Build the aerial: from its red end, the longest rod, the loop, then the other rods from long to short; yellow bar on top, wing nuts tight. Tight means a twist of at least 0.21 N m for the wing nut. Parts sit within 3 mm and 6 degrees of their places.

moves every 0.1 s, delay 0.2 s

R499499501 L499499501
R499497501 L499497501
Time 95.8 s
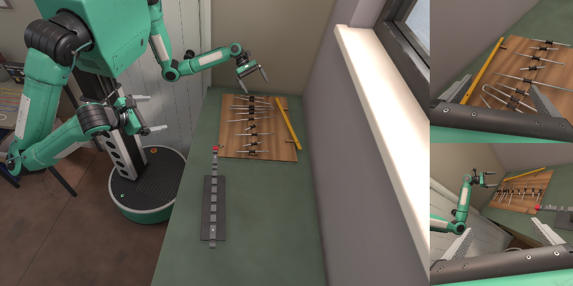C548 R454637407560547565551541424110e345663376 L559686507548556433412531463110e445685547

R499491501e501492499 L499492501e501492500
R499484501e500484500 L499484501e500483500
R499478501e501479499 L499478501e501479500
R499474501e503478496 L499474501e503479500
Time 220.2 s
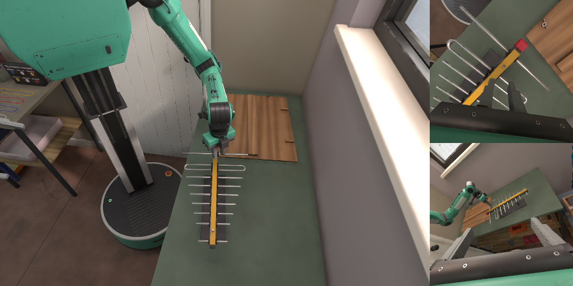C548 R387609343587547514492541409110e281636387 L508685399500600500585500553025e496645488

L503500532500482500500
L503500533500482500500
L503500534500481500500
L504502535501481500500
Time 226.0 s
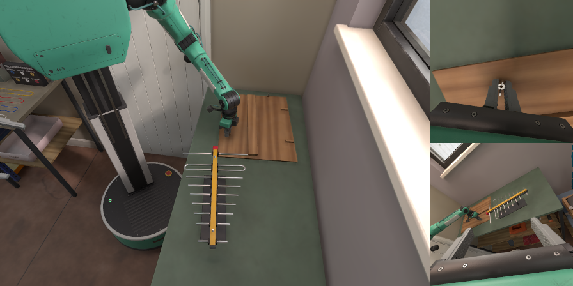C548 R387609343587547514492541409110e281636386 L521720458500600500541500591012e471633529

L492460473500474500500
L491461467500466501500
L490464465500462501500
L490469465500460500500
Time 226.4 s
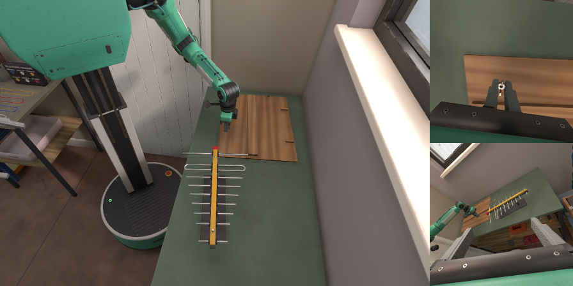C548 R387609343587547514492541409110e281636386 L518704451501600500521500598012e468636528

L490473466500460500500
L490477465499460500500
L490481464500461500500
L489486461500461500500
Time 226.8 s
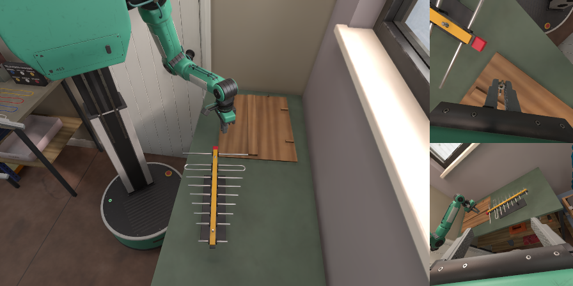C548 R387609343587547514492541409110e281636386 L513689434500600500456500590012e458649508

L488489458500461500500e479513440
L488493459500466500500
L489498462500473499500
L492505471499481499500
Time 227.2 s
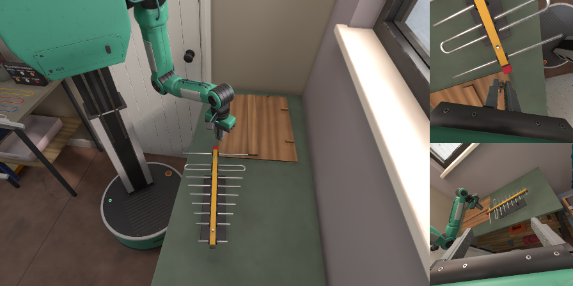C548 R387609342587547514492541409110e281635386 L508683415500600500413499550012e448657482

L494510481499489500500
L497513492500495500500
L500513499500498500500
L501508501
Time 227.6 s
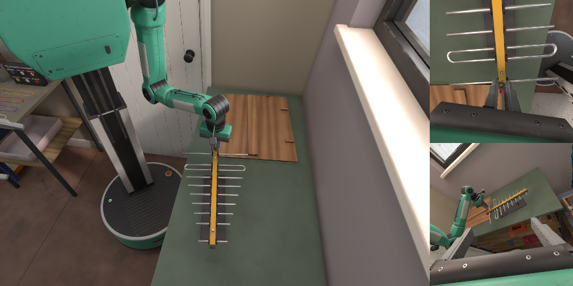C548 R387609342587547514492541409110e281635387 L504685404500600500404500528012e441658466

hold
L500499501
hold
hold
hold
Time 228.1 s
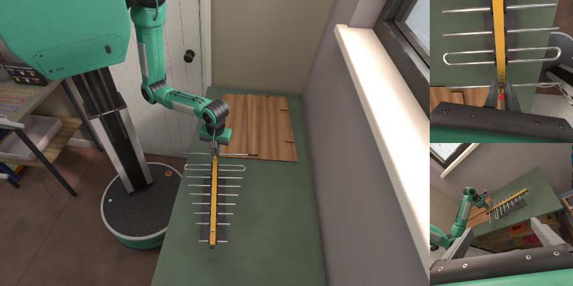C548 R387609343587547514492541409110e281635387 L504689403500600500403500526012e440658466

L501500502
L502499503
L501499502
hold
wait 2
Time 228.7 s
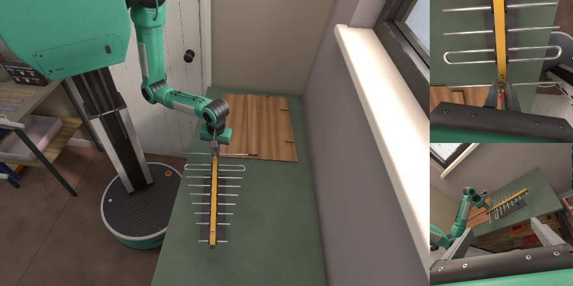C548 R387609343587547514492541409110e281635387 L505689404500600500403500526012e440658466

L500502500
L499504498
L499505497
L499506497
L499507499
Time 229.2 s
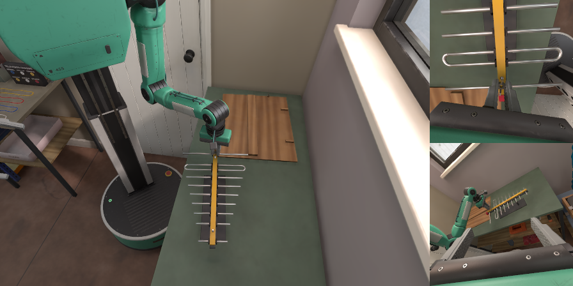C548 R387609343587547514492541409110e281635387 L504690403500600500403500526012e440658466

L500506501
L500505501e502500504
L500506501e502501504
hold
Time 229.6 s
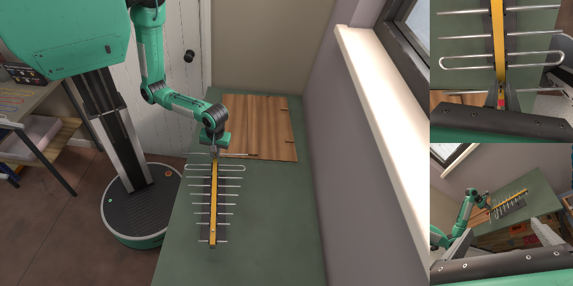C548 R386609343587547514492541409110e281635387 L504693402500600500403500526012e439658465

hold
hold
L500499501499522500500
L500499501500545500500
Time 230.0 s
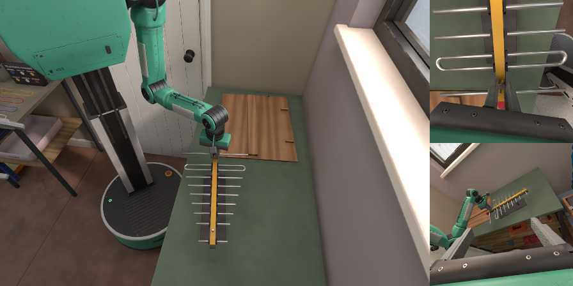C548 R387609343587547514492541409110e281636387 L504694402500600501403500526012e440658466

L500499501500553500500e542499534
L500499500500553500500
L500500500500553500500
L500500500500554500500
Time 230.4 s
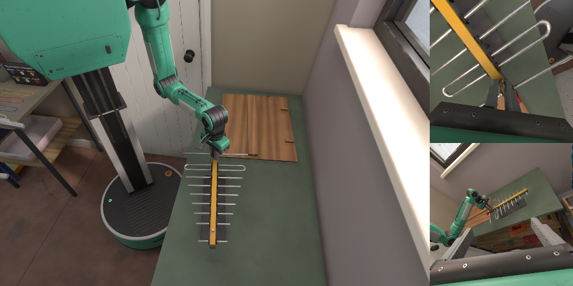C548 R387609343587547514492541409110e281636387 L504694402500600500437500578012e451658476

L500500500500553500500e549487525
L500500500500553500500
L500500500500553499500
L500500500500554499500
